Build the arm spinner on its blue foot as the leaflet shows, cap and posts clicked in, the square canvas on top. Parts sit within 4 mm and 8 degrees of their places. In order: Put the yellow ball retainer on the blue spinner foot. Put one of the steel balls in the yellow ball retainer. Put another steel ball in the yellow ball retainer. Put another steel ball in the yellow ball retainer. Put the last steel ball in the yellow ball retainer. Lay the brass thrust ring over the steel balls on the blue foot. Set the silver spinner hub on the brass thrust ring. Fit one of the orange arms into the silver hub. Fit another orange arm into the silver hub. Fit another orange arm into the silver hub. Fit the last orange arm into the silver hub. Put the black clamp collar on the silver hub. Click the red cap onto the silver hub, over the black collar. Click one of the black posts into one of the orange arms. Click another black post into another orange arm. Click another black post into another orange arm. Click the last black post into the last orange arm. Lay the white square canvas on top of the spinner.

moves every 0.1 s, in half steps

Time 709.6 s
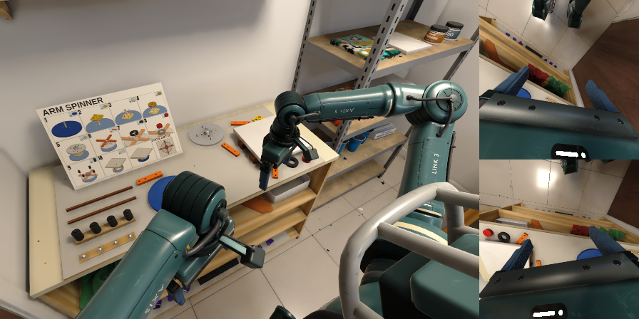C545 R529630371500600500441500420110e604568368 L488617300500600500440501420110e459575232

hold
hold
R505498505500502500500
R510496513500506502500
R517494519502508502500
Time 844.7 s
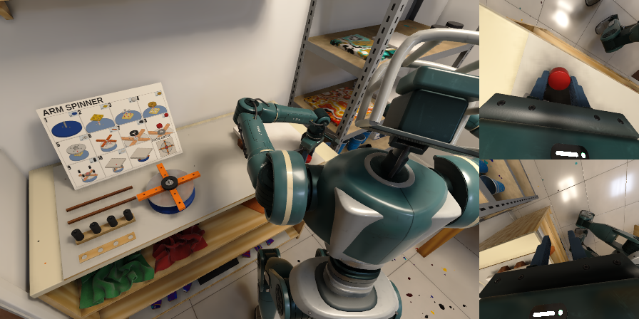C545 R647648438500600500539500408034e705613395 L581689449500600500430500429039e511618427

L500464500
L498438500
L491422497
L462422492
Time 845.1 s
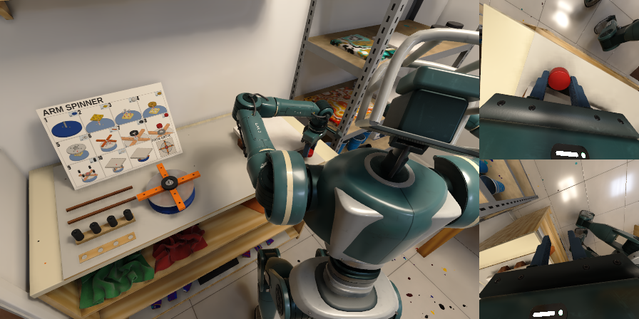C545 R647648438500600500539500408034e705613395 L581678449500600500430500429039e509612426

L431438485e431460475
L405466479
L393488475
L388500474
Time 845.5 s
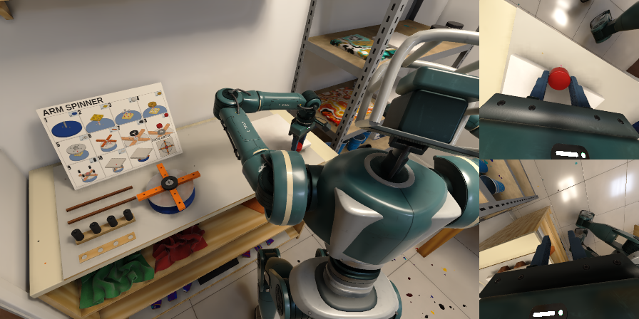C545 R647648438500600500539500408034e705613395 L563669445501600501430501429039e492607419

L389502476
L391502476
L391500476
L390500474e420506420
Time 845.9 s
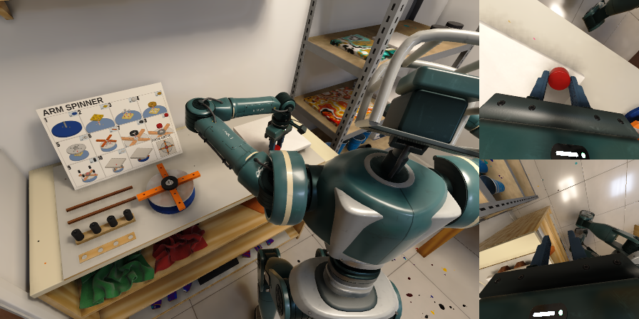C545 R647648438500600500539500408034e705613395 L540669440501600500430501429039e472609406

L388500474e427502413
L391500476
L391500476
L390498474
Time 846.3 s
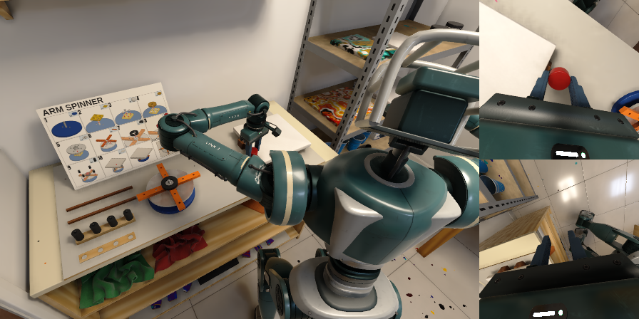C545 R647648438500600500539500408034e705613395 L517669435501600500430501429039e458611387

L392498469
L395496465
L396492458
L399490452500500502500
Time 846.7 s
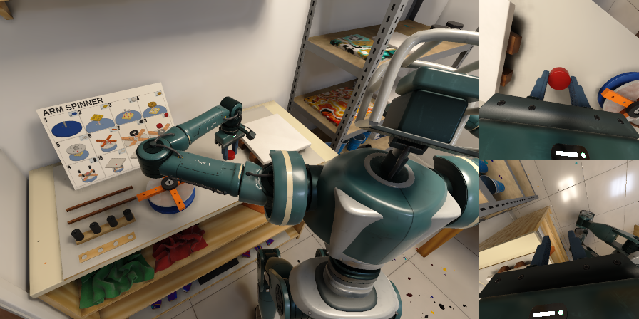C545 R647648438500600500539500408034e705613395 L494668428501600500430501429039e450616366

L402488447
L405486443
L407484438
L407484438e510528413
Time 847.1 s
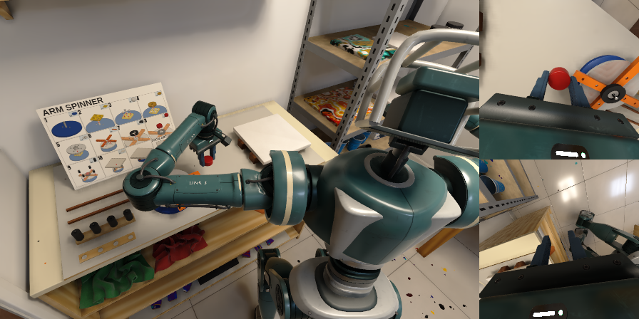C545 R647648438500600500539500408034e705613395 L474666416501600501430501429039e449620344

L407484438498500502500e513532421
L407486438
L409488438
L418492443e517498442
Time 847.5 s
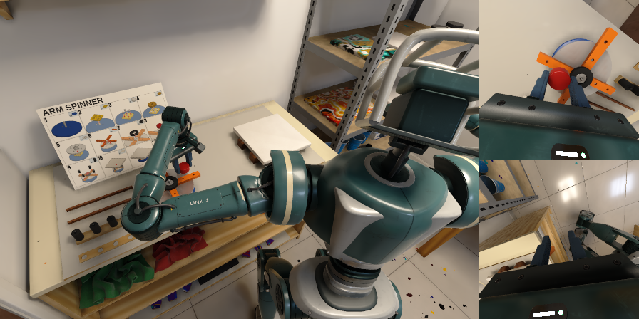C545 R647648438500600500539500408034e705613395 L454663402501600500429501429039e452626329

L429500453e514478451
L457514473
L482522489
L496518499
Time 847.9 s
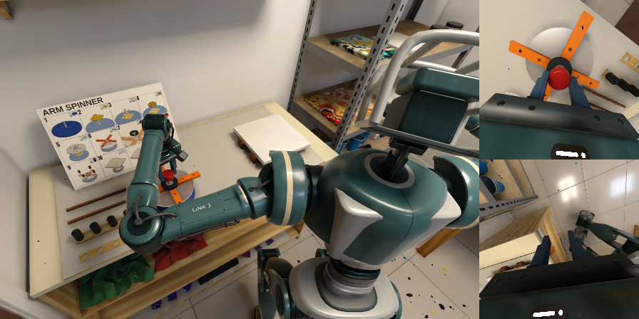C545 R647648438500600500539500408034e705613395 L445664396500600500430500429039e454623322

hold
hold
hold
hold
L500508500
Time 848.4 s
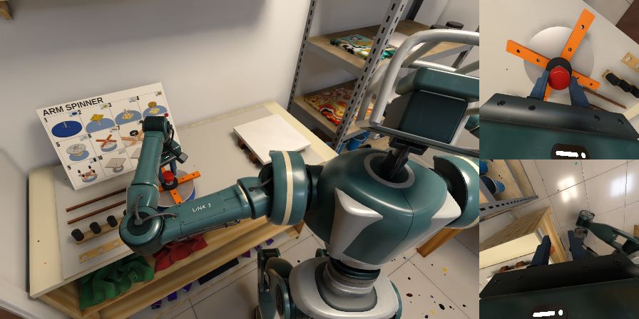C545 R647648438500600500539500408034e705613395 L444666396500600500430500429039e454623322

L502514500500500498500
L502518500
L500516500
L500516500
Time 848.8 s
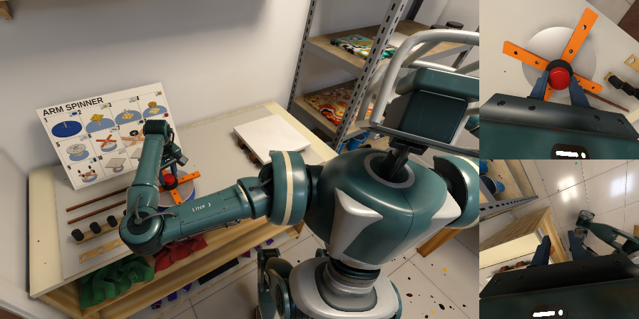C545 R647648438500600500539500408034e705613395 L444670396501600500430500429039e454623321

L500514500
hold
L500502500
hold
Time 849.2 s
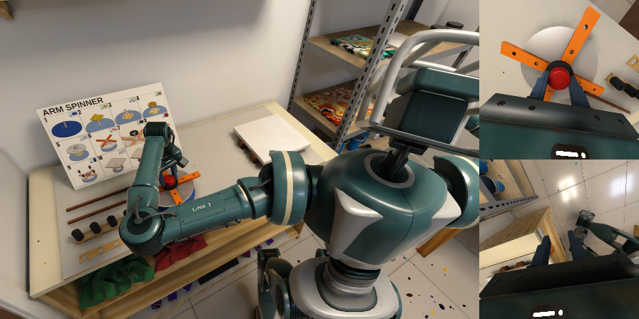C545 R647648438500600500539500408034e705613395 L444671396501600500430501429039e455623321

hold
L500506500
L500510500
L500514500
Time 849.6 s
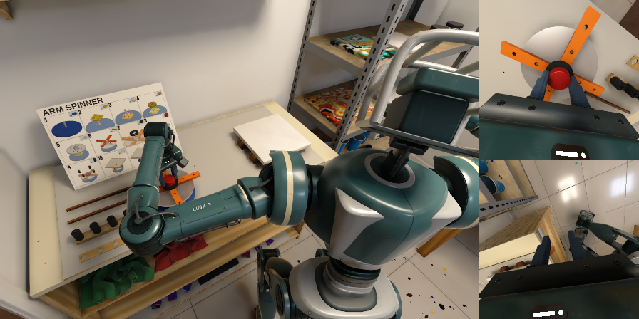C545 R647648438500600500539500408034e705613395 L444671396500600500430501429039e455623321

L500518500
hold
hold
L502510500
L502504500
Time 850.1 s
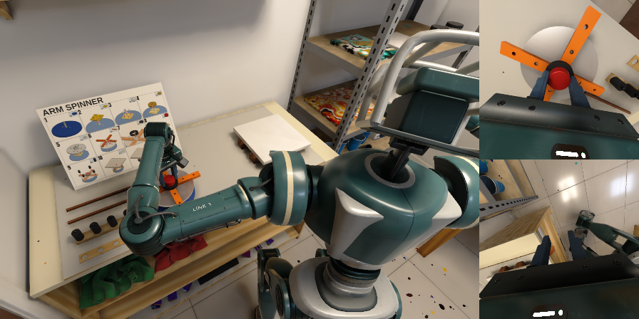C545 R647648438500600500539500408034e705613395 L444671396500600500430500429039e455623321

L500496500
L500492500
L500490500
hold
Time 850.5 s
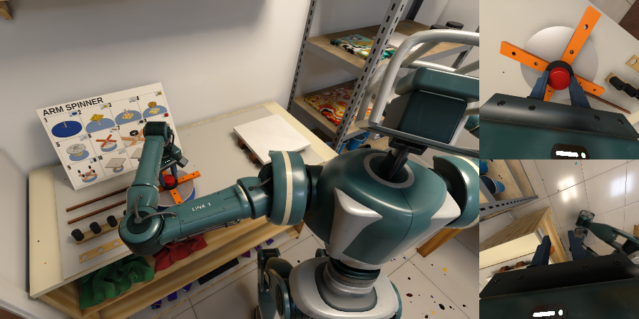C545 R647648438500600500539500408034e705613395 L444671396501600500430501429039e455623321

hold
hold
L502498500
L502502500500500500513
hold
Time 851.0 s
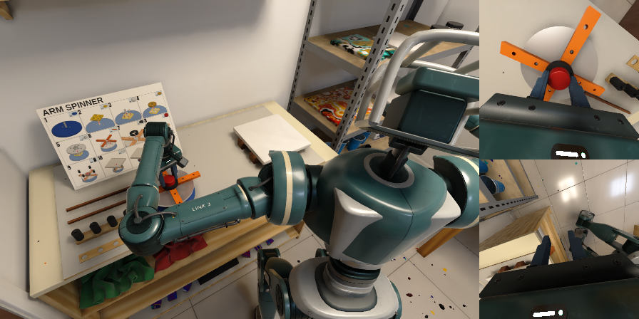C545 R647648438500600500539500408034e705613395 L444671396501600500430500429043e455622321

hold
L500500500
L498500500
L500486500e500508500
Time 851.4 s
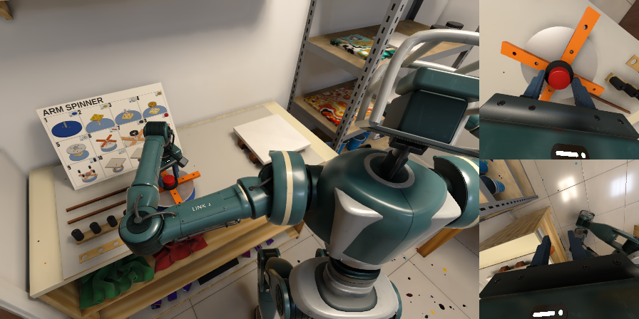C545 R647648438500600500539500408034e705613395 L444670396501600500430501429052e455622321

L503470504
L515458520500506500500
L529452540500512500500
L547456561500516500500
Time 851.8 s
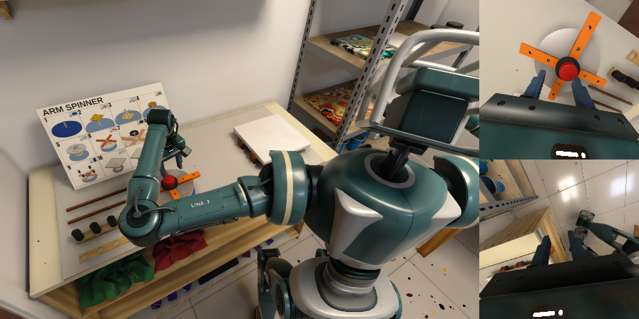C545 R647648438500600500539500408034e705613395 L449661401501600500426501433052e453622326

L557464576500520500500
L562468583500524500500
L562470583500524500500
L565470585500524500500
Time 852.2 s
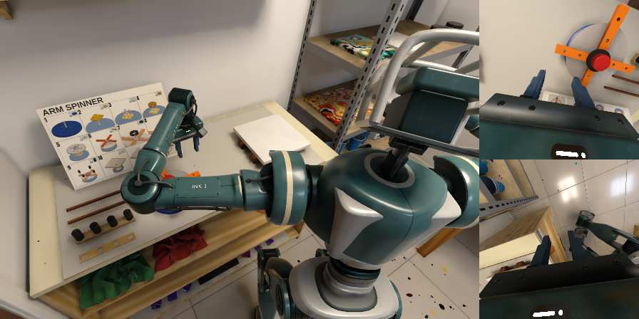C545 R647648438500600500539500408034e705613395 L462654418501600500416500446052e449619344

L562470583500522500500
L557472574500520502500
L547476563502518502500
L534482547502514500500
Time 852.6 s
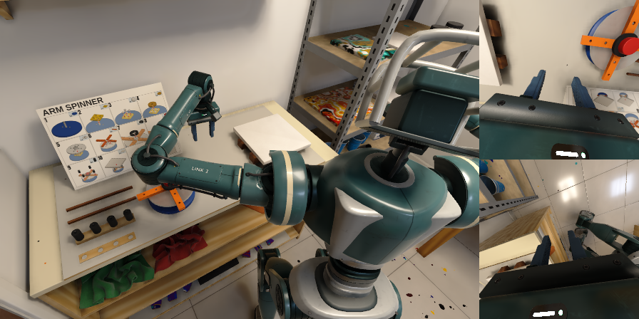C545 R647648438500600500539500408034e705613395 L473649433500600500409500459052e450616363

L523488531500508500500
L511494514500504500500
hold
L500500500
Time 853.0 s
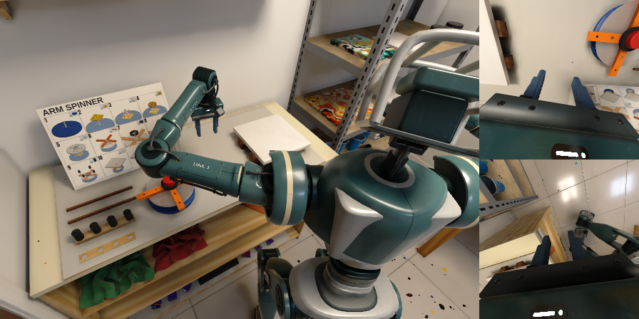C545 R647648438500600500539500408034e705613395 L475648436500600500408500461052e451615368

hold
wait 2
B500502502
B499505508
B497511517
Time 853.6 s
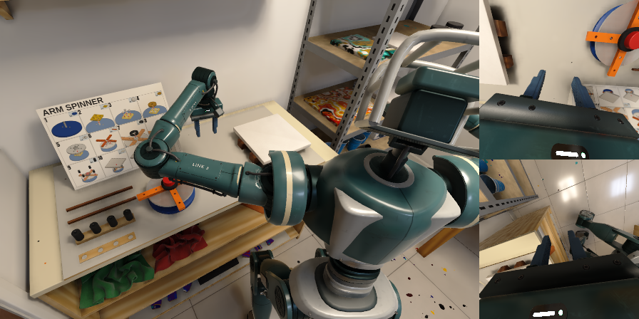C545 R646648438499600500540500408034e704613396 L474648435500600500408500461052e450615367

B495517527
B493523535
B491527542
B490531548
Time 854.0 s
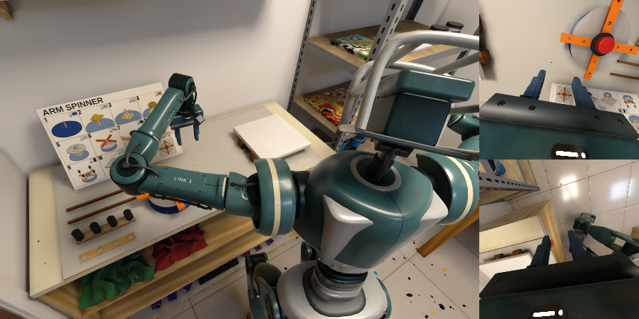C545 R627648441500600500548500413034e689613404 L457648421500600500412500452052e439615351

B489533552
B488535556
B488537558
B488537558
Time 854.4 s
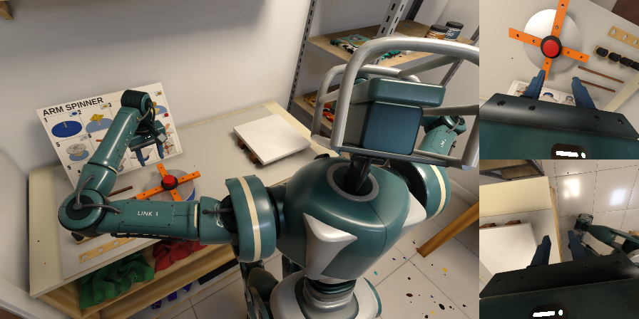C545 R596648441500600499562500421034e663613415 L431648394500600500421500439052e425615322

B488536556
B489534553
B490531549
B492527543
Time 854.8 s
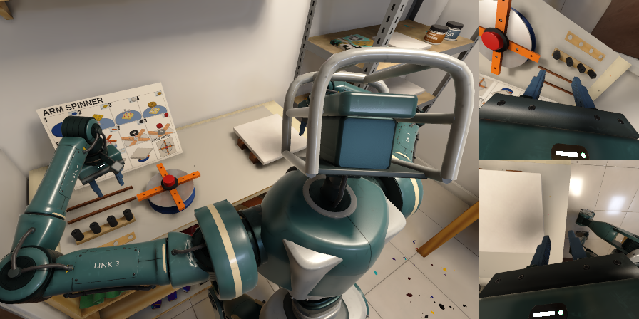C545 R566648436500600500573500432034e636613421 L410648364500600500432500427052e415615292

B493523536
B495518528
B496512519
B498506510
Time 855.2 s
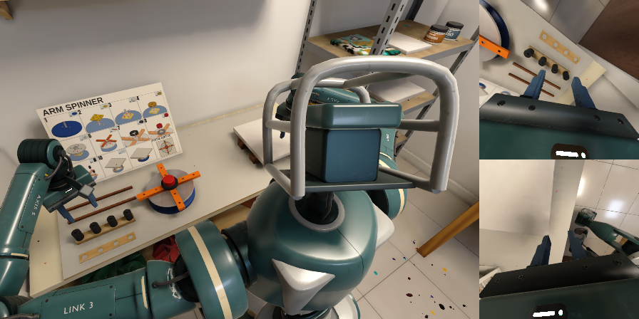C545 R549648431500600500579500438034e621613423 L400648347500600500438500421052e412615275

hold
hold
hold
hold
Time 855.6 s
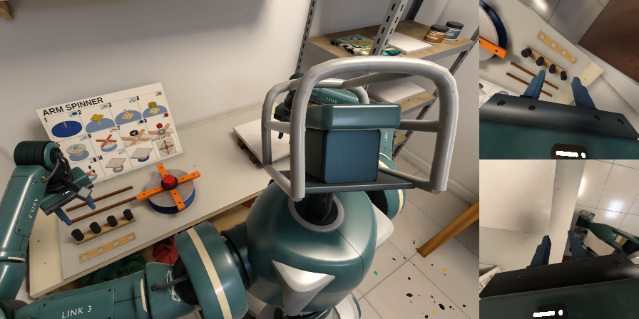C545 R549648431500600500579500439034e621613423 L400648346500600500439500421052e412615274

L500502502500500500490
L506512509500502500500
L513524520
L524540535500506500500
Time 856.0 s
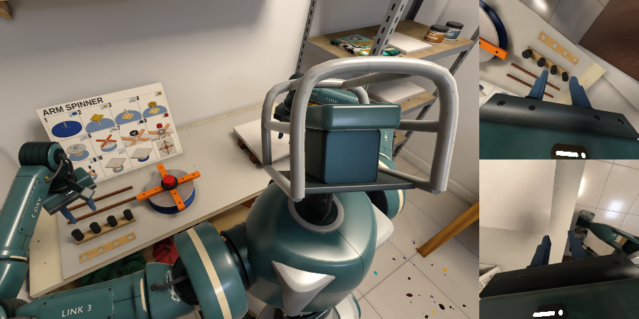C545 R549648431500600500579500439034e620613423 L401650348500600500438500422042e411615276

L533556549500508500500
L540568558500510500500
L543574562500510500500
L540568558502508500500
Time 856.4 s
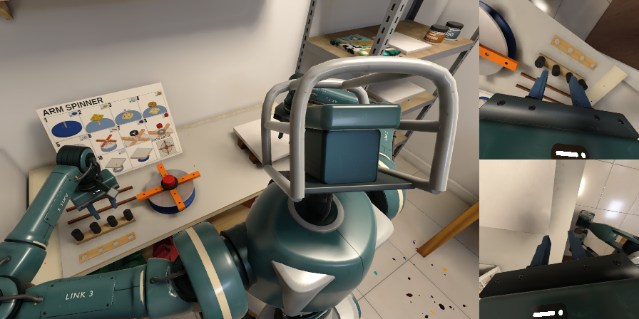C545 R549648431500600500579500439034e620613423 L409663359500600499433499426042e409617284

L535560551502506500500
L525544538502506500500
L516528524
L508512511500502500500
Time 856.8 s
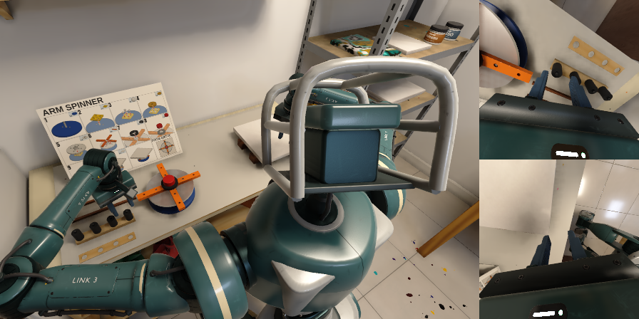C545 R549648431500600500579500439034e620613423 L414673367500600500430500428042e409620292

hold
hold
L500500500
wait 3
L502500502
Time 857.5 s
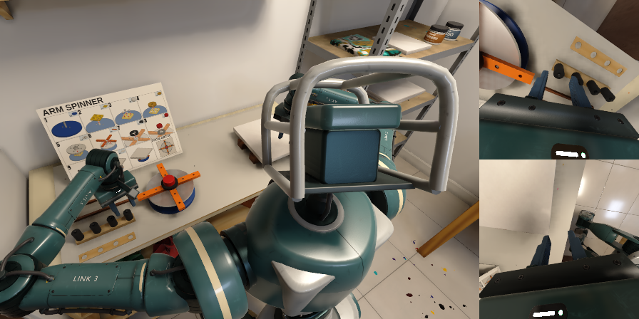C545 R549648431500600500579500439034e620613423 L415674368500600500430500429042e409620293

hold
hold
hold
L498516498
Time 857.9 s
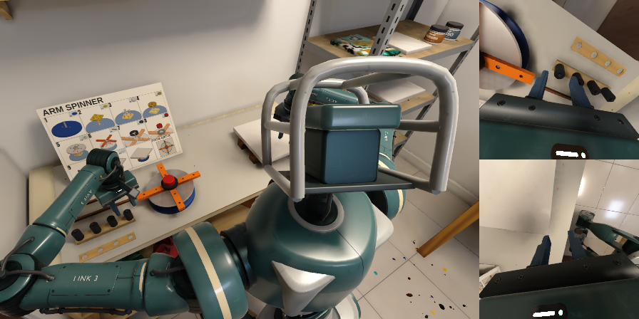C545 R549648431500600500579500439034e620613423 L415674368500600500430500429042e409620293

L496530499
L496538499
L498536500
L500532500
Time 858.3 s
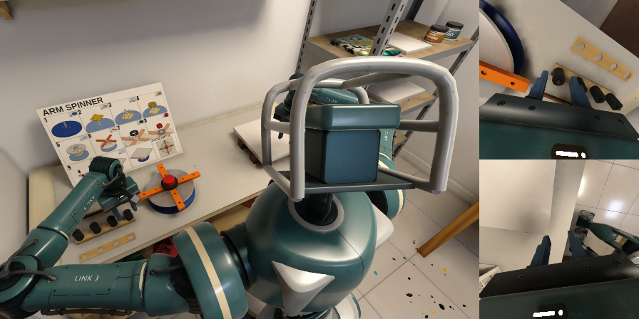C545 R549648431500600500579500439034e620613423 L415682368500600500430500429042e409622293

L500524500
L500514500
hold
hold
L500500500500500500473
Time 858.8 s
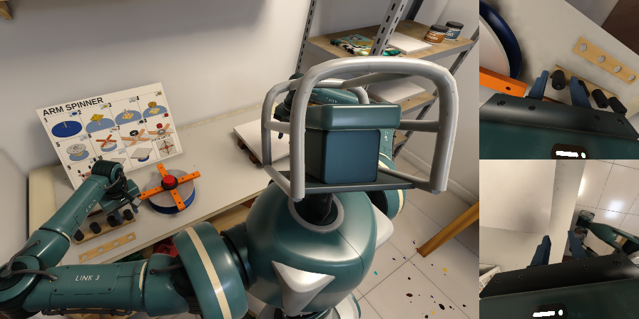C545 R549648431500600500579500439034e620613423 L414684368500600500430500429042e409623293

hold
hold
hold
hold
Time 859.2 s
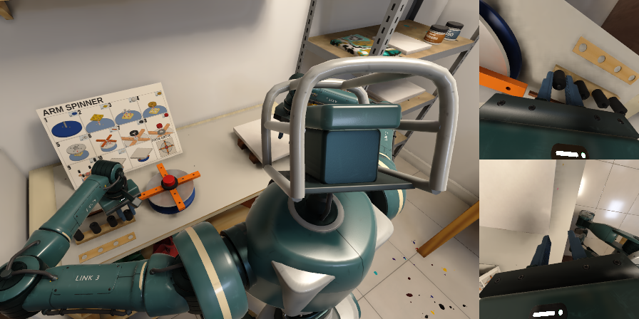C545 R549648431500600500579500439034e620613423 L414684368500600500430500429023e409623293

hold
hold
L500500500500500500492
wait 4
L500484500
L500466500e499484496
L500440500e498474498
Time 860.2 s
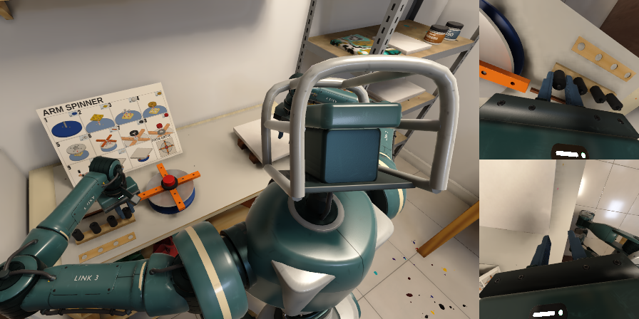C545 R549648431500600500579500439034e620613423 L414679368500600500430500429023e409622293

L500424500
L505408505
L514402512
L540426532
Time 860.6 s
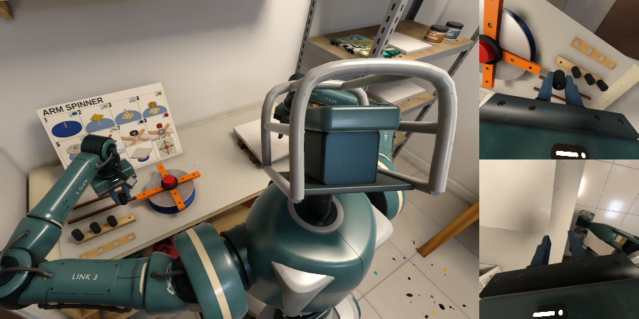C545 R549648431500600500579500439034e620614423 L417660370500600500430500429023e408617294

L563456552
L578482566
L582494569
L584500569
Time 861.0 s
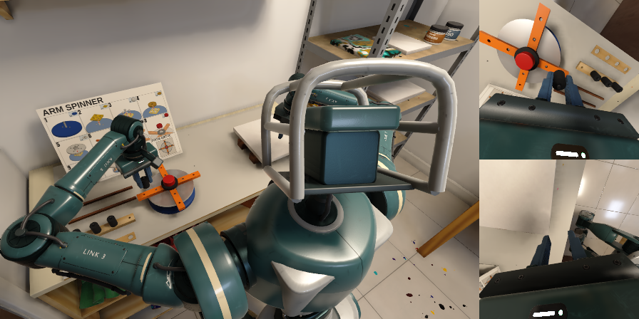C545 R549648431500600500579500439034e620614423 L433657383500600499430499429023e410614310

L585500571e523492589
L585500571502500500500e529490588
L584502569e534488586
L584504569
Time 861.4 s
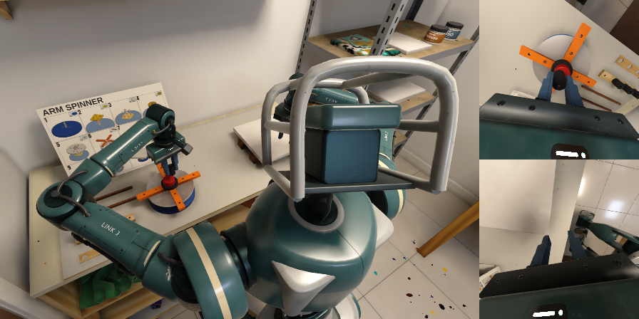C545 R549648431500600500579500439034e620613423 L451657398500600500430499429023e416612329

L580506568
L566526554
L545544537
L523546518
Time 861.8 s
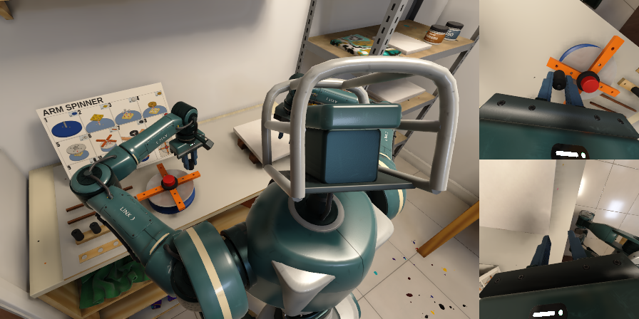C545 R549648431500600500579500439034e620613423 L463663408500600499430499429023e424614343

L507534505
L500518500
hold
hold
hold
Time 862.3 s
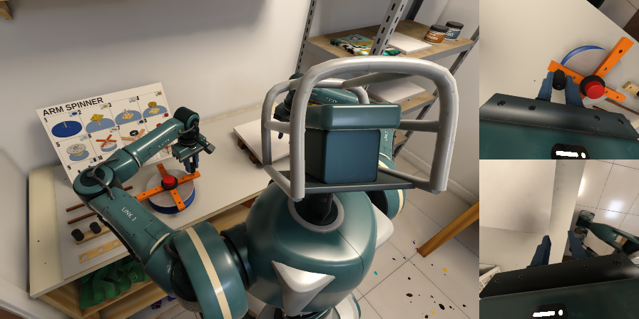C545 R549648431500600500579500439034e620613423 L464667408500600500430500429023e424616344

L502508500
L504516499498500498500
L504520499
L500518500
